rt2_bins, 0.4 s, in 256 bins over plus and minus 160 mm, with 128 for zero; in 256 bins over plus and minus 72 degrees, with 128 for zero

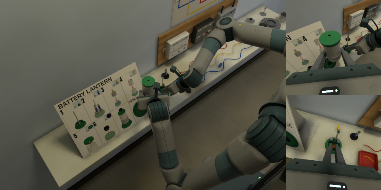R 599 22 55, 58 -3 -82, -5 -100 0, 13. L 589 176 190, 62 -53 -57, -65 -76 0, 59. Base. Camera 130 745 1123, 40 -46 -79, -76 -65 0

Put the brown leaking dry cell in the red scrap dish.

0 126 128 149 128 128 128 242 128 128 128 128 128 128 159 128 128 128
